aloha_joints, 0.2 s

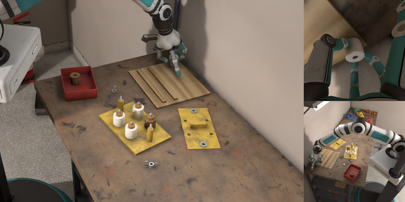R joints -42 64 67 -7 29 16, 628 496 40, 29 18 -94, 80 49 34, 37, tips 0 -26 146, 105 -34 136, 16 21 146, -15 22 146, -105 -34 136. Torso joints 749. Base. Camera 583 -946 948, -2 78 -62, 100 7 7
[-0.737, 1.123, 1.161, -0.120, 0.513, 0.281, 0.23, 0.000, -0.026, 0.146, 0.105, -0.034, 0.136, 0.016, 0.021, 0.146, -0.015, 0.022, 0.146, -0.105, -0.034, 0.136, 0.749, 0.000, 0.000, 0.000]

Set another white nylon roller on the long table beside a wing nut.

[-0.737, 1.124, 1.160, -0.121, 0.513, 0.281, 0.14, 0.000, -0.018, 0.144, 0.099, -0.032, 0.140, 0.013, 0.018, 0.144, -0.012, 0.016, 0.144, -0.099, -0.032, 0.140, 0.749, 0.000, 0.000, 0.000]
